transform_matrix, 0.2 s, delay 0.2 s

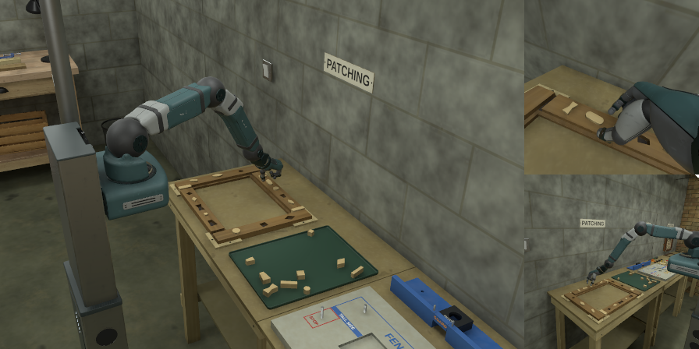R 687 318 65, 4 42 -91, 100 -8 0, 20, tips 15 23 125, 15 72 125, 6 44 74. Base. Camera -255 -1377 1073, 42 78 -46, 88 -47 0
matrix: 0.075 0.997 0.036 0.687 0.905 -0.084 0.417 0.318 0.419 0.001 -0.908 0.065; gripper: 0.020; thumb: 0.015 0.023 0.125; index: 0.015 0.072 0.125; middle: 0.006 0.044 0.074
base: 0.000 0.000 0.000

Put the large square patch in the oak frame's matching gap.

matrix: 0.133 0.990 0.045 0.696 0.935 -0.140 0.326 0.210 0.329 -0.002 -0.944 0.067; thumb: 0.016 0.023 0.125; index: 0.015 0.071 0.125
base: 0.000 0.000 0.001
